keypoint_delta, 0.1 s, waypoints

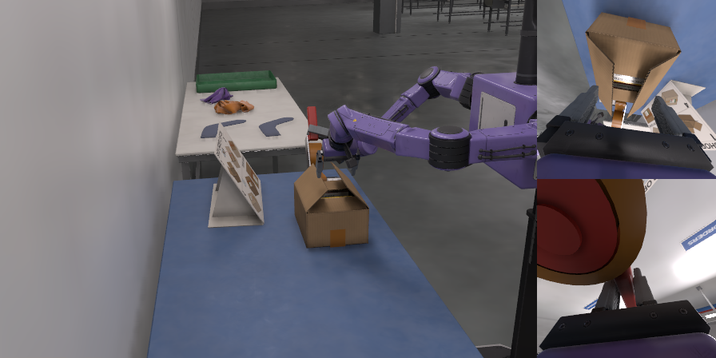R 137 570 2032, -95 -28 11, 7 -58 -81, 26. L 183 584 1618, -4 87 50, -100 0 -9, 94. Base. Camera 822, -1 35 94, 100 4 0

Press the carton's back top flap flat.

R500500498500492491499504507 L501507499 B500500500
